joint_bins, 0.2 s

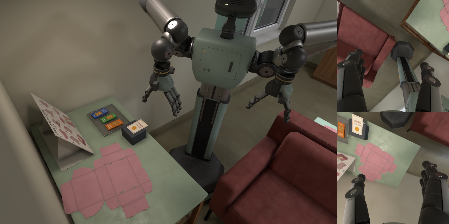R joints 143 19 -130 88 -73 51 63, 552 -157 1279, 0 3 -100, 6 100 3, 126, tips 0 -75 145, 23 74 147, 0 74 147, -23 74 147. L joints 162 41 -133 119 -78 49 -117, 414 256 1286, 0 0 -100, 0 -100 0, 126, tips 0 76 145, 23 -74 147, 0 -74 147, -23 -74 147. Torso joints 813. Base. Camera 1184 72 1824, -72 -22 -65, -35 93 7

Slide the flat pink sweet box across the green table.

113 138 129 122 134 117 144 255 128 128 128 128 128 128 128 128 128 128 128 128 128 128 128 128 128 128 128 255 128 128 128 128 128 128 128 128 128 128 128 128 128 128 128 128
